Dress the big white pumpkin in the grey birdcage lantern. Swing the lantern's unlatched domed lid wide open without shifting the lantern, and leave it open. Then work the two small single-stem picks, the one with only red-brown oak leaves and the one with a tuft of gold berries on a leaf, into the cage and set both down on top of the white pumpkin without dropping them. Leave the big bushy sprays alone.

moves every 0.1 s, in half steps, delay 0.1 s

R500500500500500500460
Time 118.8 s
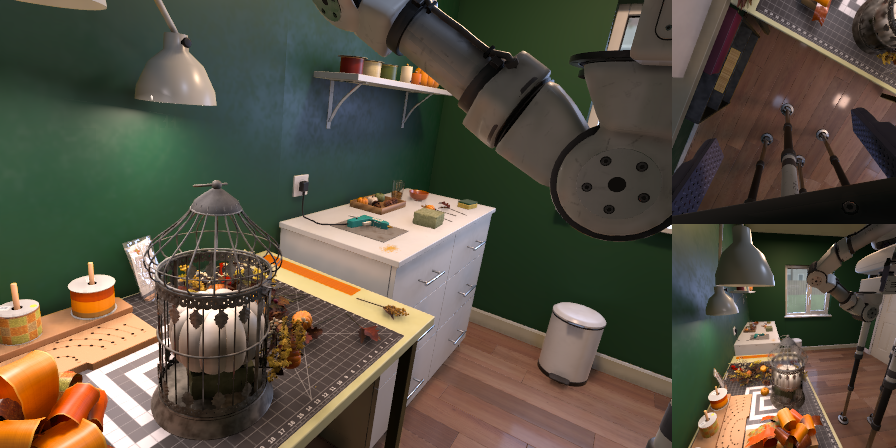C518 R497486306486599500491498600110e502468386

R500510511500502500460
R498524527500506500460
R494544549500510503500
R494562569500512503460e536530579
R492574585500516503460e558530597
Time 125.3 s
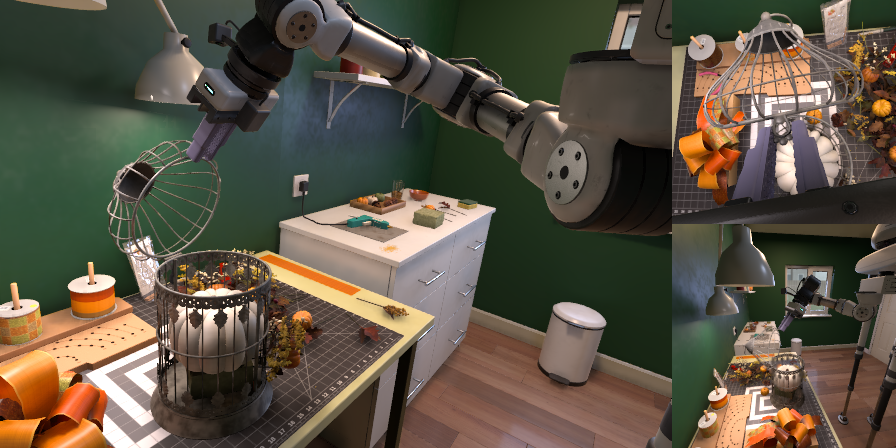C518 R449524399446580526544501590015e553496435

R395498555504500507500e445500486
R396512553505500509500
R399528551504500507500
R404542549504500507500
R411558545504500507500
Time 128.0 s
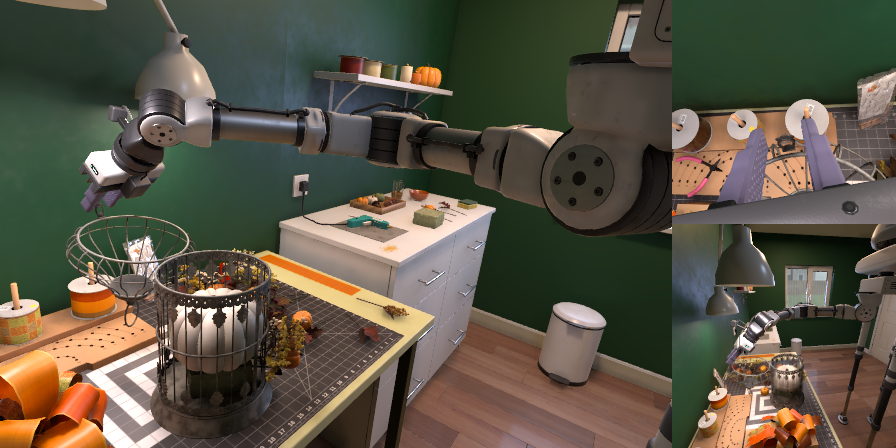C518 R402556422437571531544500590030e526516427

R536464483
R553456478499502499500
R589470475493504490500e553472524
R624496477489508480500e571474529
R646518478487510477500e585482530
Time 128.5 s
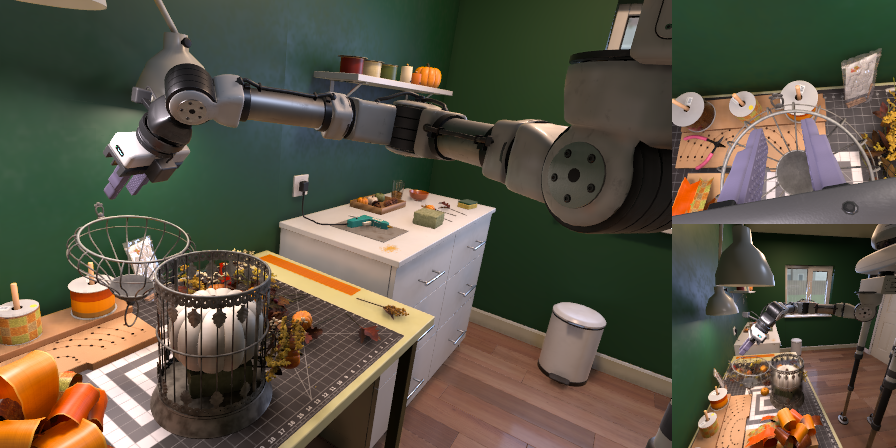C518 R421548417442576530546500589030e539510433

R655530478484510474500e591496527
R657530487484514474500e595498523
R660526495487518477500
R660524506489522483500
R659522518492526488500
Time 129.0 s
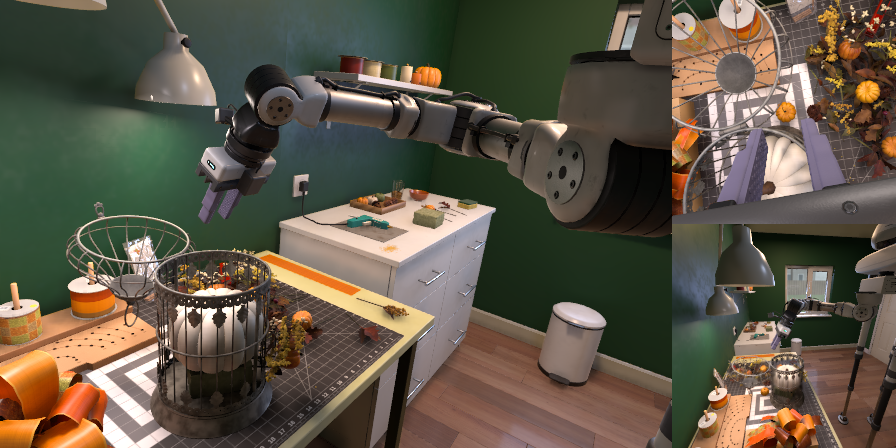C518 R463555415461588527558501581030e566510439

R655530530493530493500
R647542540495530494500
R636560551496528496500
R625576561496528496500e634532459
R617586566499526496500
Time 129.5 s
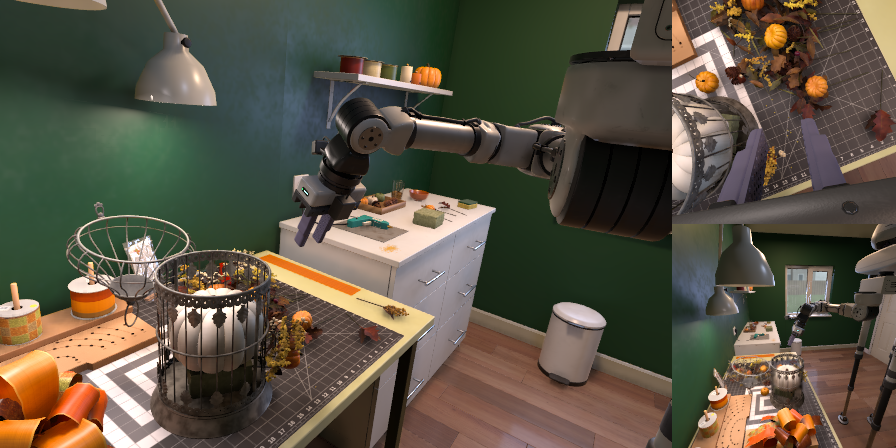C518 R500568426472591532577502563030e603517433

R610590567499524496500
R607592567497522497500
R601592567497522497500
R579592561497518497500
R551590551499514499500
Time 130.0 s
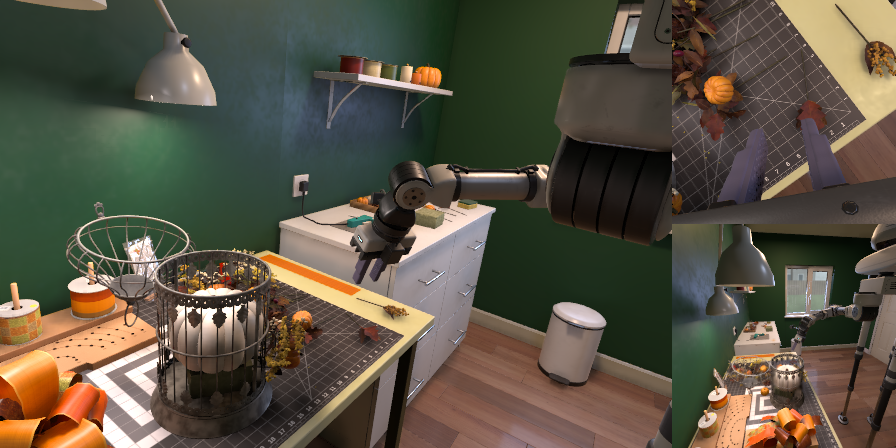C518 R526592444481592534588501547030e627527418

R524574538
R505552523
R497526511501500499500
hold
R500500500
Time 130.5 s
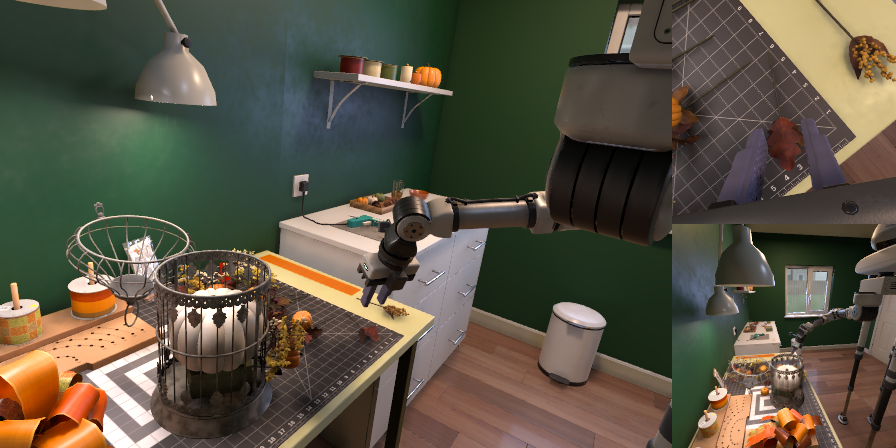C518 R529604450483592535590500544030e627533417

hold
R499502501500500500494
R493516510500502500500
R487534518
R481550523500504500500
R478560526500504500500
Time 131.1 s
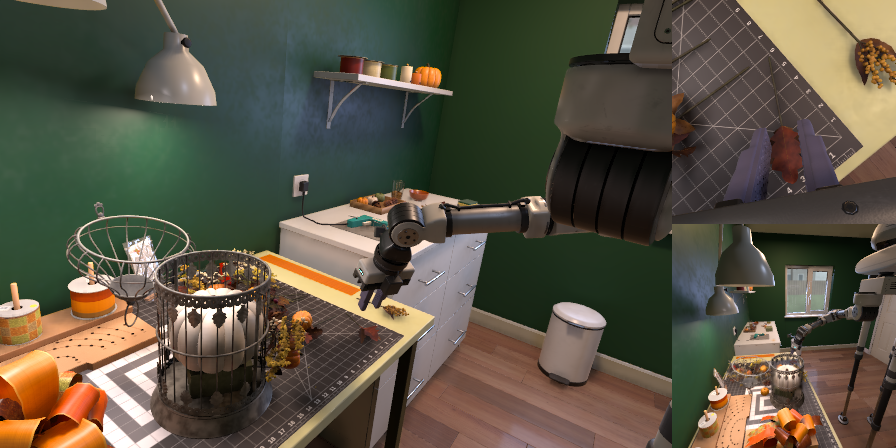C518 R526611453484592535591500542024e623536418

R479554525
R488544519
R494534514
R495526510
R497516506
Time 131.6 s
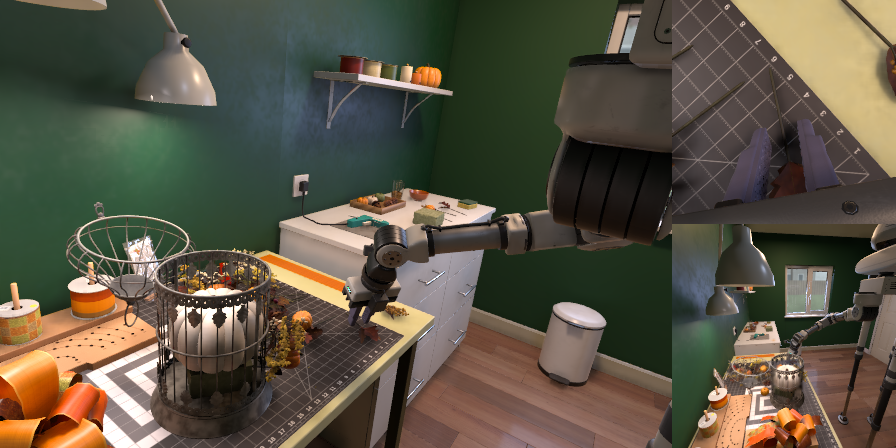C518 R523622458484592535591500541024e618543420

hold
hold
R500504500500502500476
R500506500
R500506500500500500500
hold
